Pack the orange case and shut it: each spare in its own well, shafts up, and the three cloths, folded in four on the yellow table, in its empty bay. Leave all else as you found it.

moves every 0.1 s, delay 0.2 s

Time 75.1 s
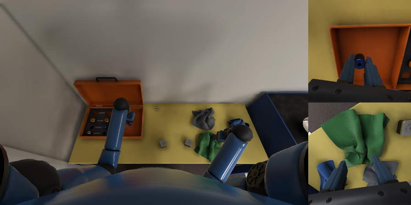C557 R599692308504599514404500529058e549653239 L459697338501600500402501519024e450653260 E500557

L458499501500496500500
L458499501500496501500
L457500501500496501500
L457500501500497501500
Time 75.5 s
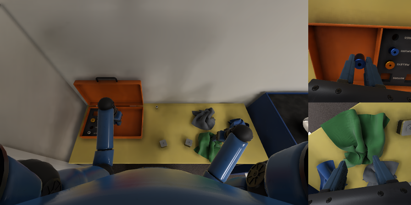C557 R599692308504599514404500529058e549653239 L442697338501600500401501514024e448653260 E500557

L458499501500497501500
L458498501500496501500
L458499500500496500500
L458499500500496500500
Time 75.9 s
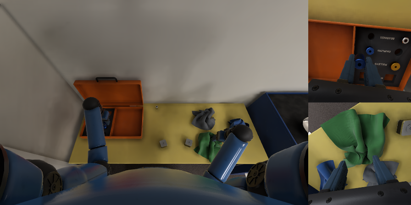C557 R599692308504599514404500529058e549653238 L423697338501600500400501509024e444652262 E500557

L458499501500496501500
L460500501500496501500
L468504500
L476509500500498501500
